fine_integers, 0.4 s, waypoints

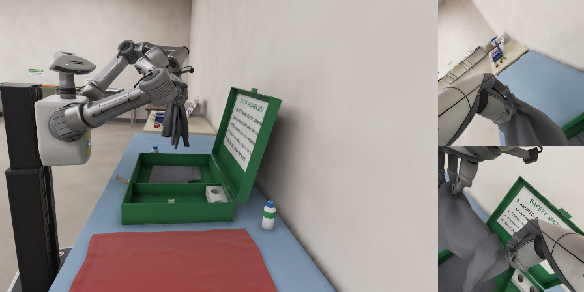R 533 -65 407, -1 0 -100, 100 6 -1, 0, tips 18 48 132, 26 62 136, 4 61 136, -11 54 132. L 579 147 409, 1 0 -100, -20 -98 0, 0, tips 19 -52 131, 26 -65 136, 5 -62 135, -11 -57 132. Base. Camera 267 -1337 557, 36 90 -26, 93 -35 8
53329,-6529,40747,-21531,-22797,70,0,1840,4846,13184,2582,6205,13619,398,6106,13584,-1093,5388,13159,57871,14661,40908,-31239,3154,-86,0,1900,-5168,13105,2593,-6501,13633,533,-6239,13494,-1136,-5713,13169,0,0,0

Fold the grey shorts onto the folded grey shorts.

53343,-6479,40774,-21544,-22803,98,0,2342,8453,10974,1998,3430,12282,515,4589,12799,-1094,5381,13158,57895,14755,40928,-31250,3147,-84,0,2297,-8448,11000,2056,-3686,12280,542,-4935,12866,-1134,-5691,13119,-1427,-7498,-49
